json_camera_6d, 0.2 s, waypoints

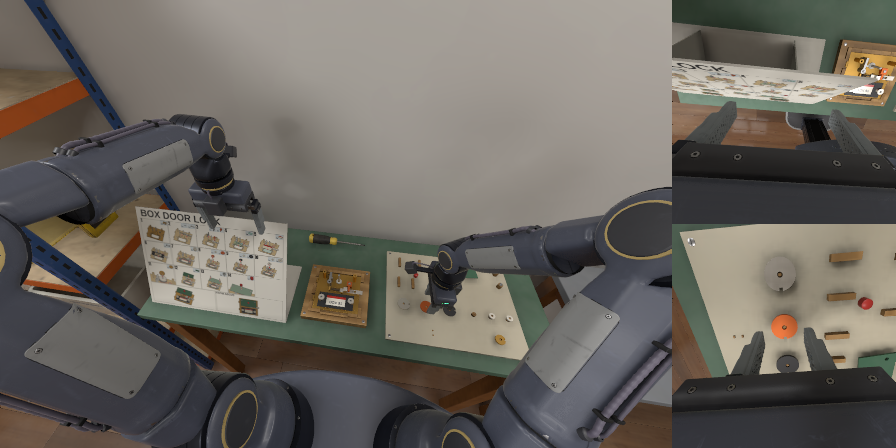R 267 218 708, 0 67 74, 14 -73 67, 46. L -233 3 587, 0 67 74, 99 11 -10, 110. Base. Camera 1590, 0 -67 -74
{"right": {"position": [0.267, 0.218, 0.708], "rotation": [-0.990, -0.107, 0.093, 0.142, -0.732, 0.666], "gripper": 0.046}, "left": {"position": [-0.233, 0.003, 0.587], "rotation": [0.144, -0.733, 0.665, 0.990, 0.106, -0.097], "gripper": 0.110}, "base": [0.000, 0.000, 0.000]}

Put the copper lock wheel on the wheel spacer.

{"right": {"position": [0.267, 0.223, 0.714], "rotation": [-0.990, -0.105, 0.096, 0.143, -0.733, 0.665], "gripper": 0.046}, "left": {"position": [-0.234, 0.004, 0.587], "rotation": [0.144, -0.734, 0.664, 0.990, 0.106, -0.097], "gripper": 0.110}, "base": [0.000, 0.000, 0.000]}
